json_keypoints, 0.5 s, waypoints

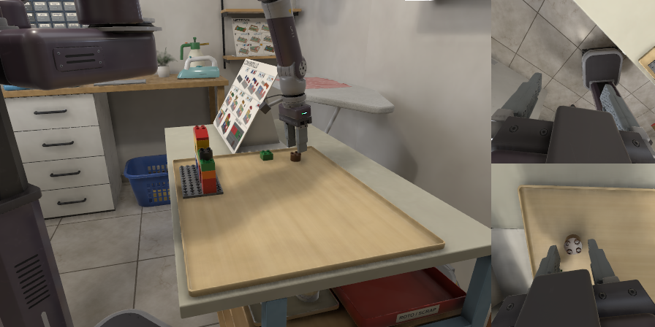R 523 -319 51, 10 -6 -99, -54 -84 0, 46. L 411 262 311, -1 0 -100, -27 -96 0, 94. Base. Camera -341 -677 362, 79 49 -37, 52 -85 -2
{"right": {"points": [511.5, -312.2, 170.4, 540.8, -291.6, 51.2, 505.5, -347.3, 51.2]}, "left": {"points": [411.4, 261.9, 431.3, 395.1, 207.1, 311.4, 426.1, 316.8, 311.2]}, "base": [0.0, 0.0, 0.000]}

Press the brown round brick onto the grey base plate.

{"right": {"points": [511.4, -312.2, 150.4, 540.7, -291.5, 31.2, 505.5, -347.3, 31.2]}, "left": {"points": [412.0, 261.7, 431.7, 395.8, 206.9, 311.8, 426.7, 316.6, 311.6]}, "base": [0.3, -0.4, 0.001]}
